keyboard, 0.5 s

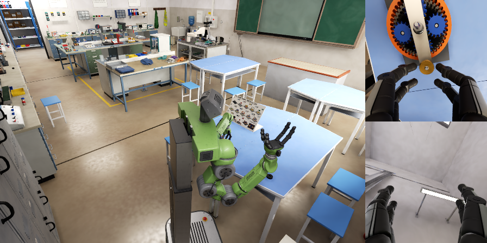R 464 540 824, -7 -99 -10, -96 9 -28, 126, tips 18 -74 147, 18 74 147, -18 74 147, -18 -74 147. L 403 1146 1562, 0 100 0, 89 0 45, 38, tips 19 27 147, 18 -27 147, -18 -26 146, -18 26 146. Base. Camera 1233, 0 51 86, 100 0 0

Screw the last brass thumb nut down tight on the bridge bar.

L> d9 w15 q59
